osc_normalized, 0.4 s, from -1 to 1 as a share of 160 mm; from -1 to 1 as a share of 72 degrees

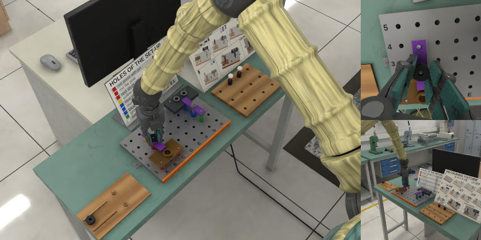R 725 -408 89, 1 1 -100, -66 -75 -1, 25. Camera 274 266 1212, 28 -54 -79, -91 -42 -3

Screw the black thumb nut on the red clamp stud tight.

[-0.002, -0.006, -0.002, 0.000, 0.011, -0.711, 1.00]
